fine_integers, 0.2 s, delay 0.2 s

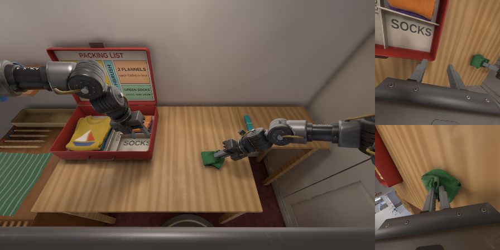R 444 -145 44, 4 65 -76, -4 -76 -65, 10. L 473 197 179, 4 -23 -97, 0 -97 23, 50. Base. Head 0 52. Camera 125 0 691, 62 0 -79, 0 -100 0
44414,-14491,4413,-24333,642,-306,1029,47298,19701,17875,29079,25,521,5048,0,0,0,21,9063

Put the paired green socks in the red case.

44372,-14729,4639,-24770,677,-251,2419,46660,16444,17042,29075,149,533,5348,0,-1,-1,23,9063
